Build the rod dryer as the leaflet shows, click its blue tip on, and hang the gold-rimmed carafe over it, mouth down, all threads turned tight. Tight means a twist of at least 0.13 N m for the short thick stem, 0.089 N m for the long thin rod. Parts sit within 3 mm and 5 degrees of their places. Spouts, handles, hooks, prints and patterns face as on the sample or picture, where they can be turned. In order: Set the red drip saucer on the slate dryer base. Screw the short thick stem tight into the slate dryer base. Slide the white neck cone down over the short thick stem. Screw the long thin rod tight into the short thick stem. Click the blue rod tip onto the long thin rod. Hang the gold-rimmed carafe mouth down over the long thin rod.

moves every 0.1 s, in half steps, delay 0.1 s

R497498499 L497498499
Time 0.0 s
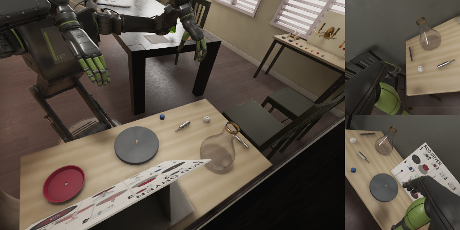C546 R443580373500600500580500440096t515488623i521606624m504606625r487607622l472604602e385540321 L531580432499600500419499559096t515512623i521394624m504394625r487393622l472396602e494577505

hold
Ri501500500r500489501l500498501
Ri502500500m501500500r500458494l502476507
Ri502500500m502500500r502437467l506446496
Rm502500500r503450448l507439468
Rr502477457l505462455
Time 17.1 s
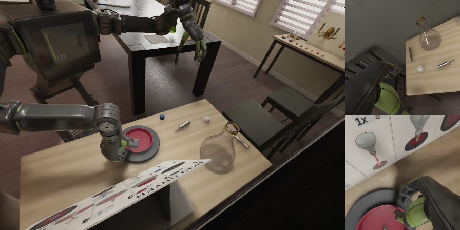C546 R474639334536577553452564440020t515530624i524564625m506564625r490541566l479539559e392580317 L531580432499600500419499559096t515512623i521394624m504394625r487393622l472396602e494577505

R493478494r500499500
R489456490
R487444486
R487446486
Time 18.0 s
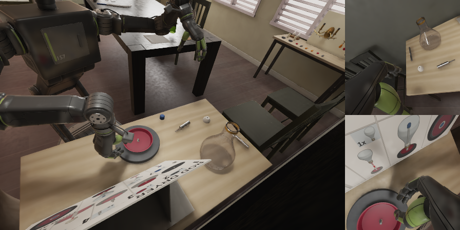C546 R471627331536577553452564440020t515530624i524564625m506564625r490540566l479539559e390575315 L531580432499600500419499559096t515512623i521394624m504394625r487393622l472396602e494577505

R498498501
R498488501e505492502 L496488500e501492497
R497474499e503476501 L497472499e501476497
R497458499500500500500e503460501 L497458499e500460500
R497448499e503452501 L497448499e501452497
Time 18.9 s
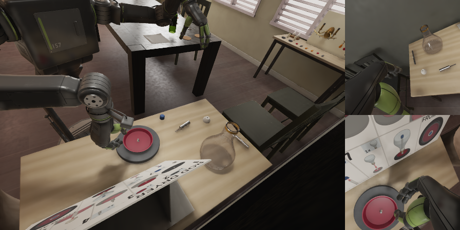C546 R471610331536577553452564440020t515530624i524564625m506564625r490540566l479539559e390559316 L531564432499600500419499559096t515512623i521394624m504394625r487393622l472396602e494561504

R497460499e503458501 L497458499e499456503
R497474499e503466501 L496472500e498466505
L496488500
hold
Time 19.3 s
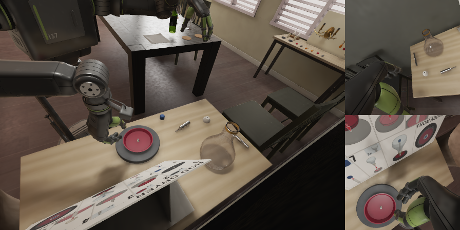C546 R471605331536577553452564440020t515530624i524564625m506564625r490540566l479539559e390552315 L531558432499600500419499559096t515512623i521394624m504394625r487393622l472396602e494554505

hold
hold
hold
B500501498
B501506490
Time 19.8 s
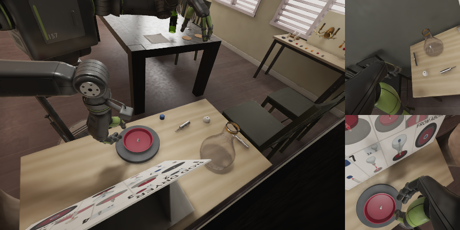C546 R471605331536577553452564440020t515530624i524564625m506564625r490540566l479539559e390552315 L531558432499600500419499559096t515512623i521394624m504394625r487393622l472396602e494554505

B504514477
B506522463
B509529450
B511535440
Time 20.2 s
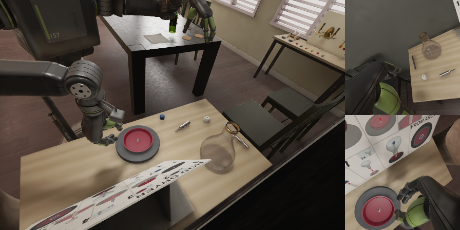C546 R467605327540577550447564444020t515530624i524564625m506564625r490540566l479539559e385552320 L535558423500600500425499566096t515512623i521394624m504394625r487393622l472396602e507554498

B512540432
B513542428
B514543426
B513542428
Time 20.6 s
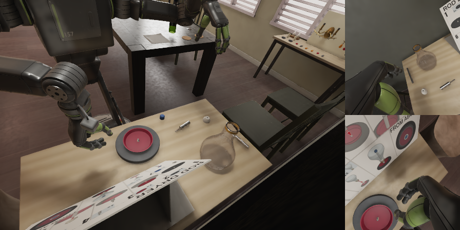C546 R459605322550577540437564456020t515530624i524564625m506564625r490540566l479539559e375552332 L545558402499600500440499580096t515512623i521394624m504394625r487393622l472396602e533554479

R497498499 B512539433
B511534441
B509528451
B506521463
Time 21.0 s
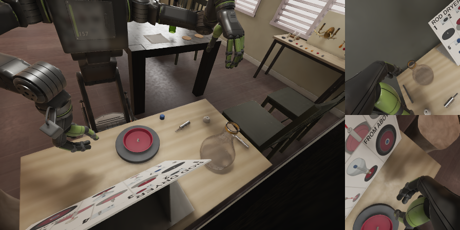C546 R450605318556577530429564469020t515530624i524564625m506564625r490540566l479539559e369552344 L550558380499600500456499590096t515512623i521394624m504394625r487393622l472396602e552554459

B503513477
B501505490
B498505491
B496512480
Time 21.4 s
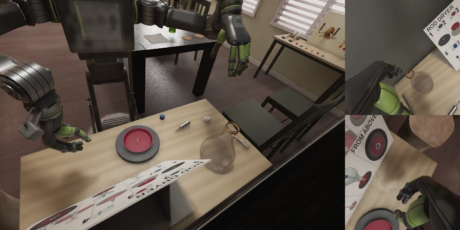C546 R446605318558577526428564473020t515530624i524564625m506564625r490540566l479539559e368552347 L550558373499600501462499592096t515512623i521394624m504394625r487393622l472396602e556554454

B494522464
B492530451
B491536441
B490541433
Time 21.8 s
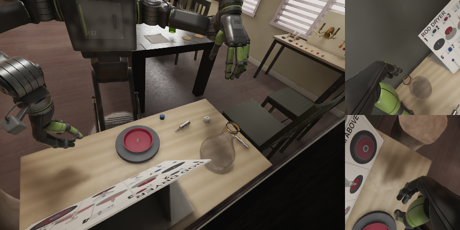C546 R437605322561577519425564482020t515530624i524564625m506564625r490540566l479539559e364552363 L547558365500600501473499596096t515512623i521394624m504394625r487393622l472396602e564554443

B490543428
B490544426
B490543428
B490540433
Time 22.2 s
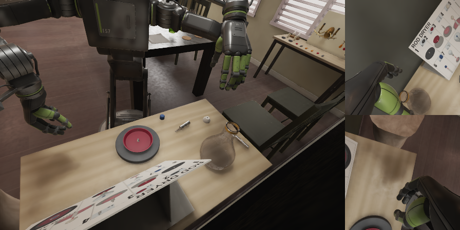C546 R425605332564577506423564499020t515530624i524564625m506564625r490540566l479539559e361552388 L541558350500600501495499600096t515512623i521394624m504394625r487393622l472396602e574554423

B491536440
B493530450
B494522462
B496514476
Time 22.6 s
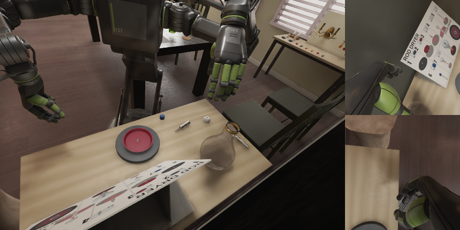C546 R417605342564577495424564512020t515530624i524564625m506564625r490540566l479539559e363552407 L534558340500600501512499599096t515512623i521394624m504394625r487393622l472396602e579554407

hold
hold
hold
hold
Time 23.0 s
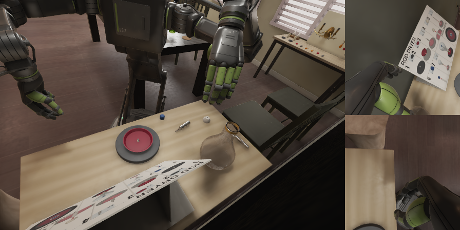C546 R415605344564577493424564514020t515530624i524564625m506564625r490540566l479539559e363552408 L532558338500600501514499599096t515512623i521394624m504394625r487393622l472396602e579554406

hold
hold
hold
hold
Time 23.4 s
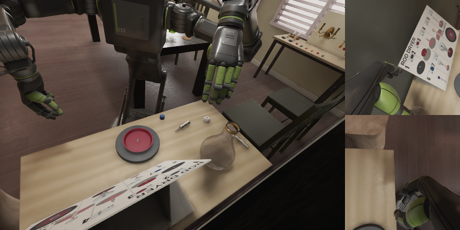C546 R415605344563577493424564514020t515530624i524564625m506564625r490540566l479539559e363552408 L533558339500600501514499599096t515512623i521394624m504394625r487393622l472396602e579554406

hold
hold
Li499500500m500507500r500502500
Li497500500m500533494r500520501l501508504
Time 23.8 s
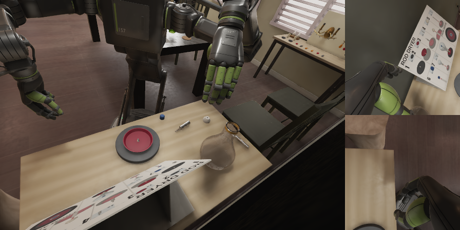C546 R415605344564577493424564514020t515530624i524564625m506564625r490540566l479539559e363552408 L532558338500600501514499599096t515512623i521394624m504394625r487393622l472396602e579554406

Li495500500m501555473r501551487l503537506
Li495500500m502550457r502562457l507561486
Lm502527461r502541448l506553460
Lr502515463l504526456
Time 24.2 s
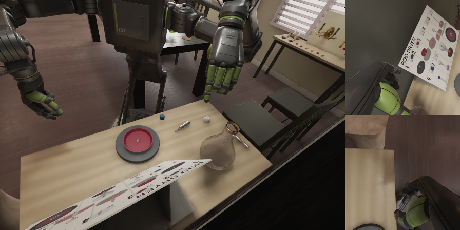C546 R415605344564577493424564514020t515530624i524564625m506564625r490540566l479539559e363552408 L533558338500600501514499599073t515512623i516395624m505453591r489455594l476449600e579554406

Lm500502492r501501487l500504474
Lm500501495l500500492
Lm500500496r500499496l501500495
hold
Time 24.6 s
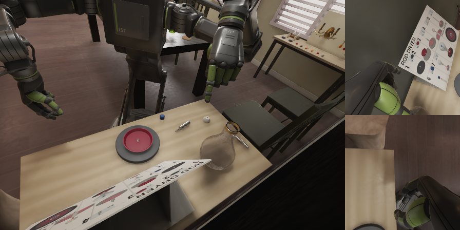C546 R415605344564577493424564514020t515530624i524564625m506564625r490540566l479539559e363552408 L533558338500600501514499599072t515512623i515395624m506457576r490460570l479462563e579554406

Lm500500499r500500498l501500498
Lr500500499l500499499
Re501500497 Le505488507
Le512476512
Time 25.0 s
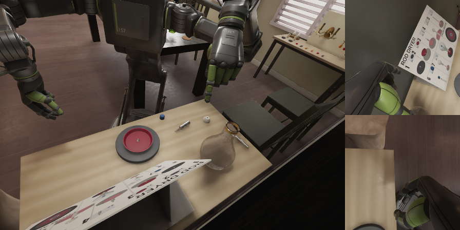C546 R415605344564577493424564514020t515530624i524564625m506564625r490540566l479539559e363552408 L532558338500600501514499599072t515512623i515395624m506456574r490460566l479461560e580553406

Re501498497 Le513470516
Le512470517
Le508472514
Le508472514
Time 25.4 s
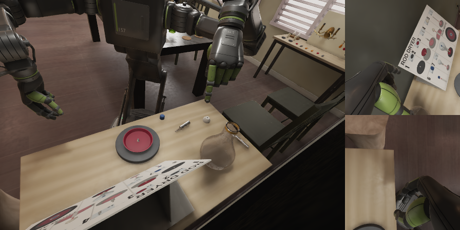C546 R415605344564577493424564514020t515530624i524564625m506564625r490540566l479539559e363552408 L533558338500600501514499599072t515512623i515395624m506456574r490460566l479461560e582548409

Le508476514
L497496503e506470513
Le506474515
L499498503
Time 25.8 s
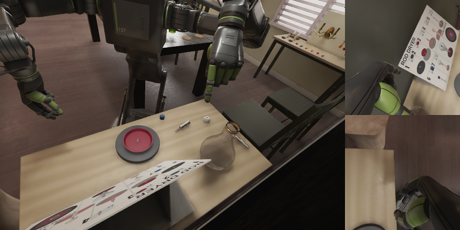C546 R415605344564577493424564514020t515530624i524564625m506564625r490540566l479539559e363552408 L532558338500600500514499599072t515512623i515395624m506456574r490460566l479461560e584542413

Le502490506
hold
hold
hold
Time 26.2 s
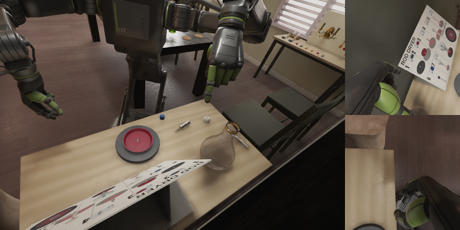C546 R415605344564577493424564514020t515530624i524564625m506564625r490540566l479539559e363552408 L533558338500600500514500599072t515512623i515395624m506456574r490460566l479461560e584540414

hold
hold
R504488500497492503500 L481504511503510501500t500496501i500508501
R512478497494482507500 L461512517505520502500t500488502i500517502
R520468496492474512500 L447520523507528501500t500488501i500516501
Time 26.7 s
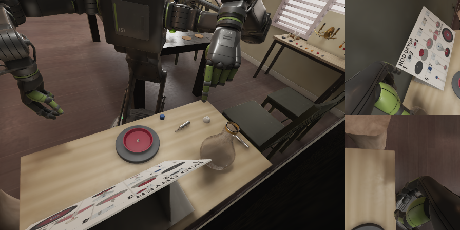C546 R416603343562578496422562508020t515530624i524564625m506564625r490540566l479539559e364550407 L529559340499600502522498598062t515507624i515404625m506456574r490460566l479461560e584540413

R522464495490470513500 L437524525507534501500t500488500i500513500
R524460494489468516500 L433526527508536503500t500490500i500512500
R524460494489468516500 L431526527508538503500t500489500i500512500
R525460493489466516500 L431526527508538503500t500488500i500511500
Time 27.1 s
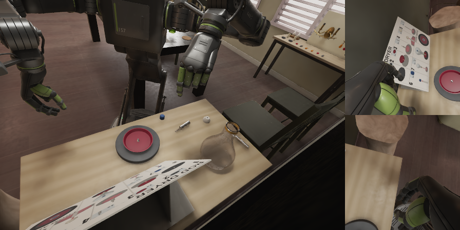C546 R421595342553585503416553484020t515530624i524564625m506564625r490540566l479539559e369545405 L515565345499600509547493588039t515493625i515421625m506456574r490460566l479461560e581541409

R525460493491466515500 L431526527508536503500t500490500i500505500
R525462493491468515500 L434528528510536502500t500490500i500504500e477502473
R527462493489468516500 L436530528510538502500t500499500i500505500
R528462494489468516500 L445532528508538503500t501486497i502520496m500500498r500500498l500500498
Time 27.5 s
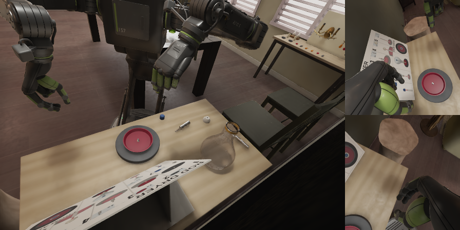C546 R426589341543590508417542463020t515530624i524564625m506564625r490540566l479539559e374541403 L502571350501599515567489574025t515482625i515427625m506457574r490460566l479461560e578542405

R528462494489468516500 L452538529508536503500t500496499i500504499m501500500r500501500l500501500
R530464494489468516500 L461544532508536503500t501483497i502512497m500500498r500500498l500500498
R531464495489468516500 L471548534508536503500t499504501i498489502m500500501r500500501l500500501
R531464495489468516500 L483554536509536505500i499491502
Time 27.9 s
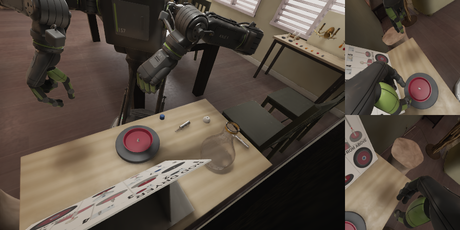C546 R433580339527596509426527438020t515530624i524564625m506564625r490540566l479539559e381534401 L492582357504598521586486548007t516470623i517439624m506457573r490460565l479461558e573547399

R533466495489468516500 L490558537511538504500
R533468495488468518500 L500562535510538502500
R533470495488470518500 L508562534508536503500e500522500
R534470494489470516500 L518560531508536503500e504520505
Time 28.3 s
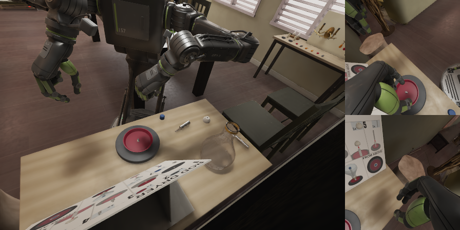C546 R440574337512599506440512421020t515530624i524564625m506564625r490540566l479539559e387529400 L492596365508596526597486521021t515478624i515429626m506457574r490460566l479461560e573553399

R533472495489470516500 L525554528508536503500e502528504
R529474496491474515500 L533552525507536501500e502528504
R521482498494480511500 L540550522507538501500e502522504
R511488500496488506500 L550546520510538502500
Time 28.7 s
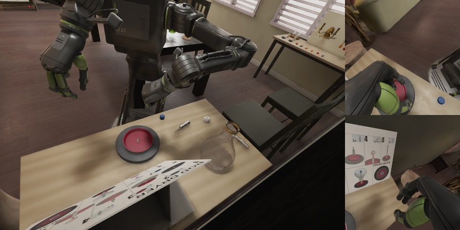C546 R446569335501600501456502410020t515530624i524564625m506564625r490540566l479539559e392526400 L500608370514595529599488493021t515479624i515429626m506457574r490460566l479461560e573559400

L555544518510536502500
L555544518508536503500
L555544518507538501500
L557544517507538501500
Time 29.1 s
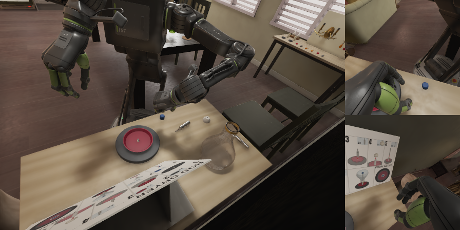C546 R446568335500600500458500409020t515530624i524564625m506564625r490540566l479539559e392525400 L512618374520593530593491465021t515479624i515429626m506457574r490460566l479461560e574563402

L555544518508538503500
L556544519510538502500
L556544519509538501500
L557544517507538501500
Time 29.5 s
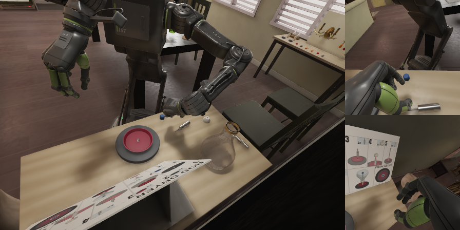C546 R446568335500600501458500409020t515530624i524564625m506564625r490540566l479539559e392525400 L525628378527591530580496440021t515479624i515429626m506457574r490460566l479461560e574567402

L553544516507534501500e495510498
L536552513504524500500
L518554505503514501500
L505536502
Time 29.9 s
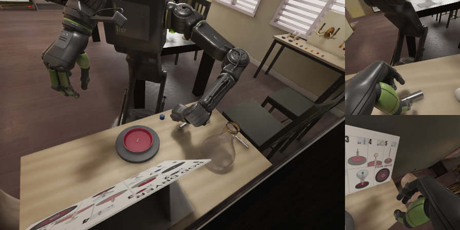C546 R446568335500600500458500409020t515530624i524564625m506564625r490540566l479539559e392525400 L534639380531591529567501426021t515479624i515429626m506457574r490460566l479461560e572570402

hold
hold
L497496503
Lt501499500i500501500
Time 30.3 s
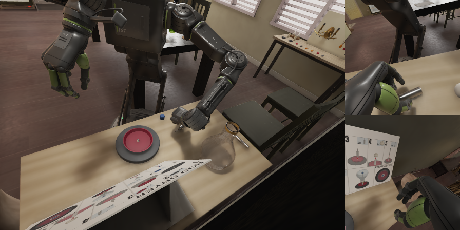C546 R446568335500600501458500409020t515530624i524564625m506564625r490540566l479539559e392525400 L534641380531591529567501426021t515479624i515429626m506457574r490460566l479461560e572571402

L499502503t501494500i500506499m500500499r500500499l500500499
L501506502t500499500i499501500m500500501r499500500l501500500
L502508504t500499500m500500501
L502508504i500498500m500500501r500500501
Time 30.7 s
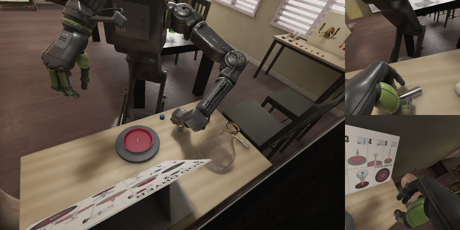C546 R446568335500600501458500409020t515530624i524564625m506564625r490540566l479539559e392525400 L535643380531591529567501426018t515476624i515430626m506457574r490460566l479461559e572572402

L501510502
L499510503
L497508503
L498508501
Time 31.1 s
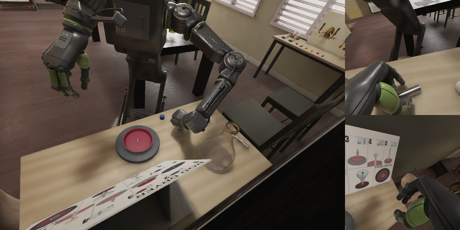C546 R446568335500600501458500409020t515530624i524564625m506564625r490540566l479539559e392525400 L535645380531591529567501426018t515476624i515430625m506457574r490460566l479461560e571573402

L498510501
L499510503
L499508503
L499508503
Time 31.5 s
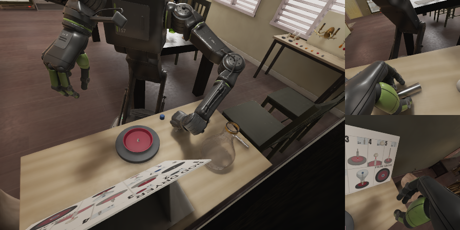C546 R446568335500600501458500409020t515530624i524564625m506564625r490540566l479539559e392525400 L535648380531591529567501426018t515476624i515430625m506457575r490460566l479461560e571574401

L499508503
L498508501
L498508501
L499506503
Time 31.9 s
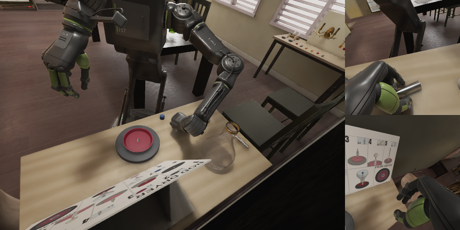C546 R446568335500600501458500409020t515530624i524564625m506564625r490540566l479539559e392525400 L535650380531591529567500426017t516476624i515430625m506457575r490460566l479461560e570575401

L500496504
Lt498501500
hold
hold
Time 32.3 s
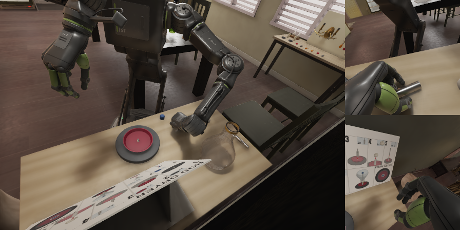C546 R446568335500600501458500409020t515530624i524564625m506564625r490540566l479539559e392525400 L535649380531591529567500426018t515476624i515430625m506457575r490460566l479461560e570575401

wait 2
Lt500496500i500504500
hold
Li500504500
Lt500497500i500504500
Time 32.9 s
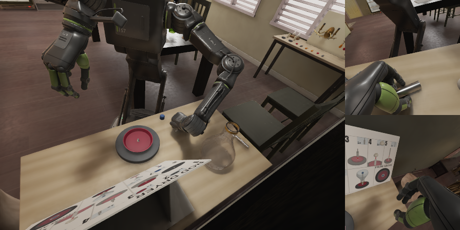C546 R446568335500600501458500409020t515530624i524564625m506564625r490540566l479539559e392525400 L535649380531591529567500426013t515473624i516434625m506457574r490460566l479461560e570575401

Lt500497500i500504500
Lt500497500i500504500
Lt500497500i500504500
Lt500497500i499500500
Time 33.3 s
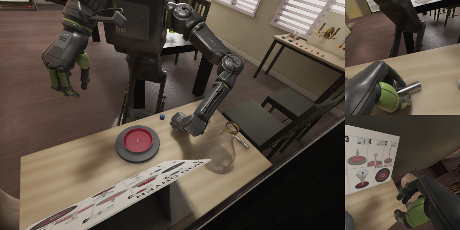C546 R446568335500600501458500409020t515530624i524564625m506564625r490540566l479539559e392525400 L535649380531591529567501426008t515470624i515437626m506457574r490460566l479461560e570575401

Lt500497500
Lt500496499i501507498m500500499r500500499
Lt501486495i503518494m500500497r500500497l500500498
Lt502477491i505527489l500500497
Lt503474489i505527488m500500497r500500497
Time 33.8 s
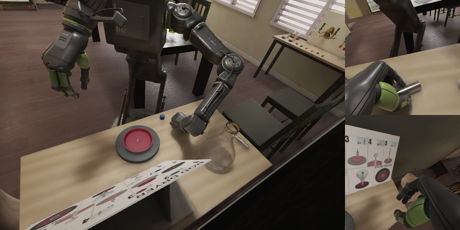C546 R446568335500600501458500409020t515530624i524564625m506564625r490540566l479539559e392525400 L535649380531591529567500426005t515468624i516439625m507457573r490460565l479461558e570575401

L498496501t503474489m500500497r500500497l501500497
L498494501m500500497r500500497
Lm500500497r500500497l501499498
Lm500500497r500500497l500500498
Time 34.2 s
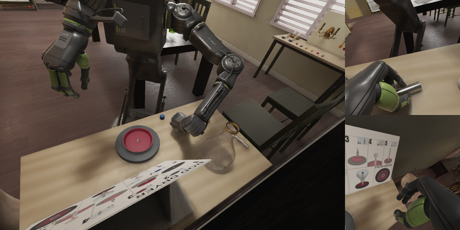C546 R446568335500600501458500409020t515530624i524564625m506564625r490540566l479539559e392525400 L535649380531591529567501426005t515468624i516440625m507456569r490460561l479461555e570575401

hold
Lm500500497r500499497l500500498
hold
Lm500500497
Lm500499498r499499499l500499499
